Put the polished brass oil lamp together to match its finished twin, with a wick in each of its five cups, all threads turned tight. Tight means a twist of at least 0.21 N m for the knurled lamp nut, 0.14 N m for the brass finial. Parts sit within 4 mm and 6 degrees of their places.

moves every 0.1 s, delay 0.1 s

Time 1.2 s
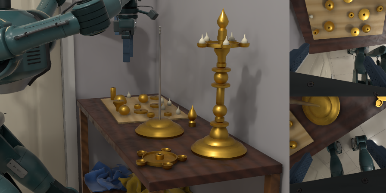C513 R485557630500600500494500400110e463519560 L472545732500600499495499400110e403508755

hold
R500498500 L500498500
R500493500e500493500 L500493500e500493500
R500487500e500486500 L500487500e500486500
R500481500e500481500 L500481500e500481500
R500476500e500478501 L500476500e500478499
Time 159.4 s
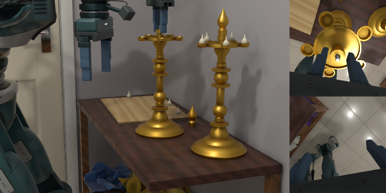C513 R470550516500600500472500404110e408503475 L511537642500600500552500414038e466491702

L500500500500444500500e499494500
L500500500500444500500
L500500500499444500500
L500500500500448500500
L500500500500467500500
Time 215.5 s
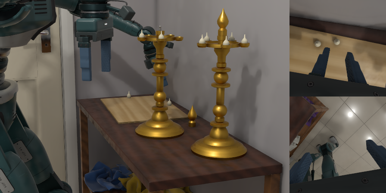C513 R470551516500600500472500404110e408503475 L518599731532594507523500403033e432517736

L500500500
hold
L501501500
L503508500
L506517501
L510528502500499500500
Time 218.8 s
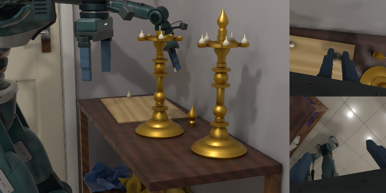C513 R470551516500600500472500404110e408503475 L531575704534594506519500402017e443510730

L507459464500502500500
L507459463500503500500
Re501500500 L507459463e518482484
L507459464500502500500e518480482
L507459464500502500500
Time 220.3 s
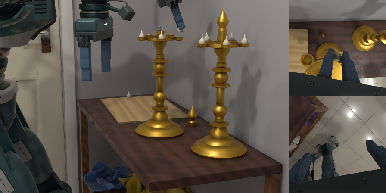C513 R470551516500600500472500404110e408503475 L528534640534594503507500400017e467491701

hold
hold
hold
L501505500
L502510500
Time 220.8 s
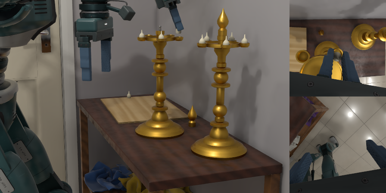C513 R470551516500600500472500404110e408503475 L527534638534594502507500400017e467491700

L501511500
L500508500
L500505500
L500502500500501500513
L500501500
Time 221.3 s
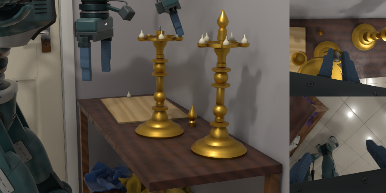C513 R470551516500600500472500404110e408503475 L528539638534594502507500400018e468494700

hold
hold
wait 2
L497490500
L493480502e496487504
L489471510500499500500
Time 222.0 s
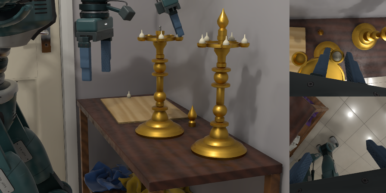C513 R470551516500600500472500404110e408503475 L527538638534594502506500400030e467493700

L486470520500498500503
L488481536500497500500
L492496549500496501500
L495509554500496501500
L495517552500496500500e474509535
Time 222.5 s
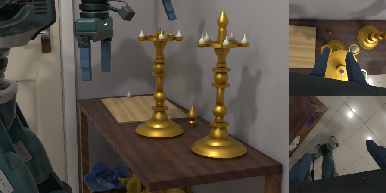C513 R470551516500600500472500404110e408503475 L521527652534594504511500401033e460489711

L495524549500495500500
L495529547500495500500
L496534544500495500500
L496536542500496500500
L496537541500496501500
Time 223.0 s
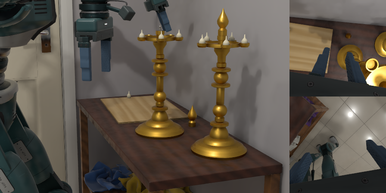C513 R470551516500600500472500404110e408503475 L519540678534594506519499402033e446496728

L495538541500496501500
L496538541500495500500
L496538540500496500500e480509512
L496537540500496500500
L496537541501496500500
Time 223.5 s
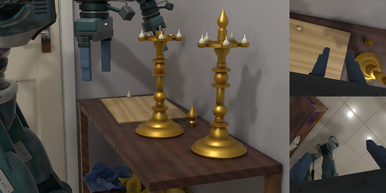C513 R470550516500600500472500404110e408503475 L516560700533594508526499404033e434504736

L496538541500495500500
L496538541500495499500
L496537541500496499500
L495537540500496500500
L496536539500496500500
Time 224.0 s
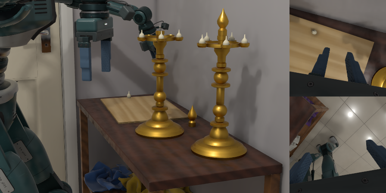C513 R470551516500600500472500404110e408503475 L514581722532594511534500406033e426509739

L496535538500496500500
L497527530500497500500
L498519520500497500500
L499511512e503500499
L499506507
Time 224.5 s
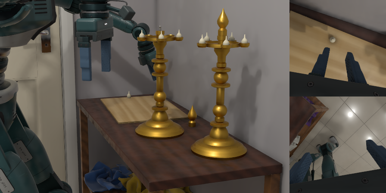C513 R470550516500600500472500404110e408503475 L511596739531594513540499408033e425514739

L500503505
L500504505
L500503503
hold
hold
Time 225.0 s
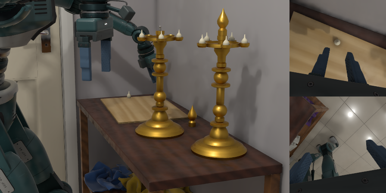C513 R470550516500600500472500404110e408503475 L511599742531594513540499408033e426514739

L503508501
L506518503501499500500
L510529504
L512535505
L511533504
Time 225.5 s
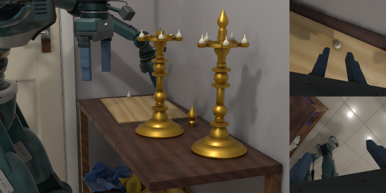C513 R470551516500600500472500404110e408503475 L513606743531594514541500409033e430518736

L508525503
L505515503
L503509502
hold
hold
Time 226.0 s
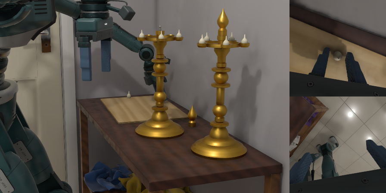C513 R470550516500600500472500404110e408503475 L517618745531594514541500409033e437525730

L500500500
L500500500500500499481
hold
L500500500500500500500
hold
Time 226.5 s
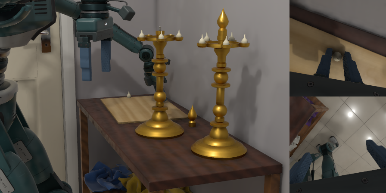C513 R470551516500600500472500404110e408503475 L517618745532594514541500409019e437525730

L500500500
hold
L500500500500500500497
L500500500500500500497
L500500500500500500497
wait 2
L500489500
L500476498500501500500
L500463489500502500500
L500457478500503501500e491475511
